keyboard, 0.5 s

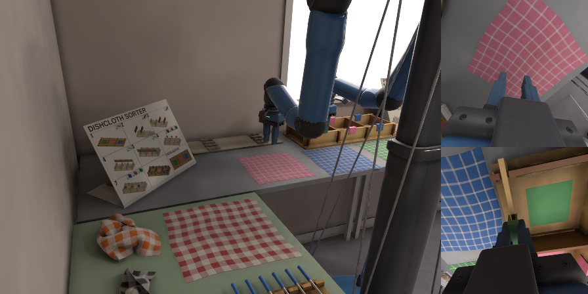R 494 539 1552, 0 100 0, -32 0 95, 15. L 210 517 1338, 0 100 0, 71 0 -70, 30. Base. Camera 629, 0 38 93, 100 0 0

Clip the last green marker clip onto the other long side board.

R> f12 x15
